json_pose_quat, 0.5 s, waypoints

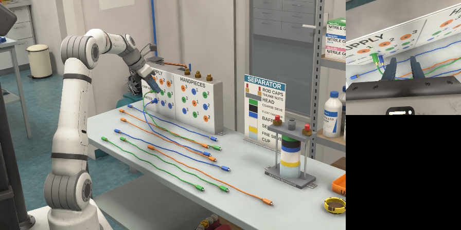R 540 422 140, 51 -1 -86, 0 -100 0, 31. Base. Camera -160 -1192 722, 40 84 -37, 89 -45 -6
{"arm": {"position": [0.540, 0.422, 0.140], "rotation": [0.002, 0.964, -0.002, 0.267], "gripper": 0.031}, "base": [0.000, 0.000, 0.000]}

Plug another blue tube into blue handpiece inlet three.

{"arm": {"position": [0.594, 0.225, 0.097], "rotation": [0.062, 0.939, -0.194, 0.278]}}
